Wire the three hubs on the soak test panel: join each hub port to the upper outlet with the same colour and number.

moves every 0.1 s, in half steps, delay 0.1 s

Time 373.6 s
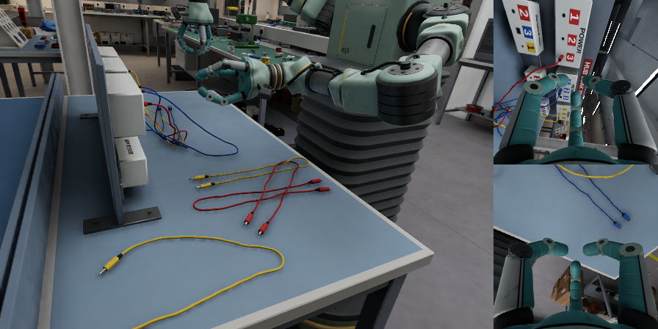C527 R464539514500600500458500591026t500479632i518510633m482510633e496471577 L481540423405506470512419443026t500521646i518490647m482489647e572529384

L594508399432506475500
L591508400434508476500e617432441
L579508412442508477500e603438457
L562504433457506484500
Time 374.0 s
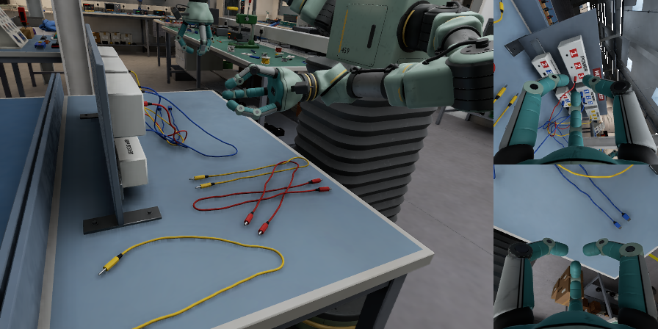C527 R465539514500600500458500591026t500479632i518510633m482510633e496471577 L497542405405509471497402480026t500521646i518490647m482489647e593518371

L539502460472502490500
hold
hold
hold
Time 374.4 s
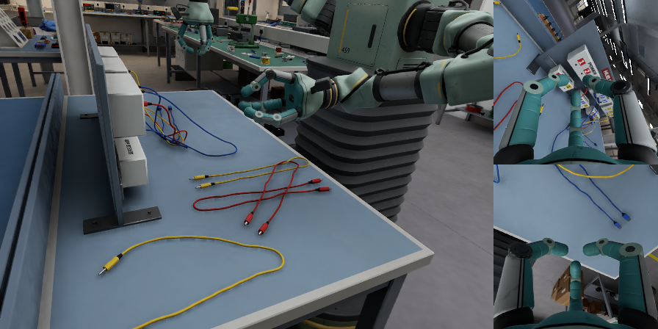C527 R465539514500600500458500591026t500479632i518510633m482510633e496471577 L504543398405510471490401497026t500521646i518490647m482489647e605512367

hold
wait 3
L501496503
L500496504
hold
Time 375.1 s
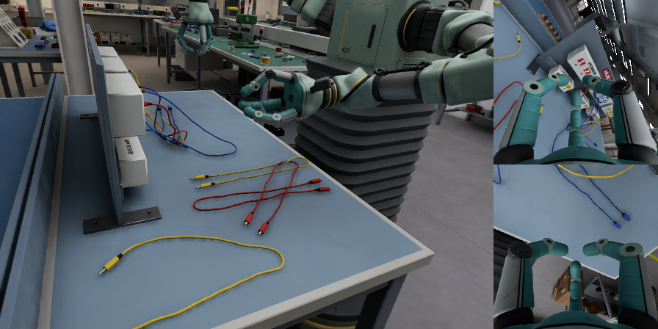C527 R465539514500600500458500591026t500479632i518510633m482510633e496471577 L504543398405510471490401497026t500521646i518490647m482489647e604512367

L501496503
hold
hold
B501503500
B505514500
